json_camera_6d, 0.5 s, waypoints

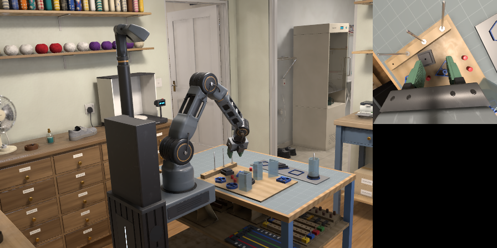R 254 157 1871, -11 74 66, 95 -12 29, 48. Base. Camera 695, -6 -97 -22
{"arm": {"position": [0.254, 0.157, 1.871], "rotation": [-0.294, -0.662, 0.689, 0.950, -0.123, 0.288], "gripper": 0.048}, "base": [0.000, 0.000, 0.000]}

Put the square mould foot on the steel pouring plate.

{"arm": {"position": [0.213, 0.198, 1.892], "rotation": [-0.430, -0.630, 0.646, 0.885, -0.151, 0.441], "gripper": 0.048}, "base": [0.000, 0.000, 0.000]}
